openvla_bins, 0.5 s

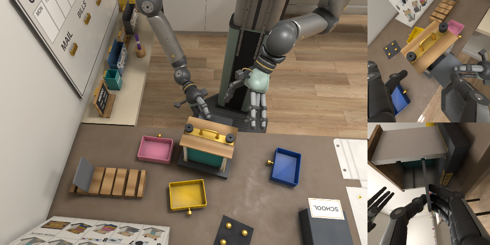R 98 -17 945, 45 80 -40, 3 43 90, 0, tips 0 -9 145, 23 6 146, 0 7 147, -23 8 146. L 173 -47 763, -40 76 51, -43 -65 62, 89, tips 0 54 145, 23 -102 130, 0 -53 147, -23 -102 129. Base. Camera 1661, -3 -51 -86

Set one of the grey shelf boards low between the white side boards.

126 133 125 130 128 128 0 128 128 128 128 128 128 128 128 128 128 128 128 128 128 128 128 128 128 182 128 128 128 128 128 128 128 128 128 128 128 128 128 128 128
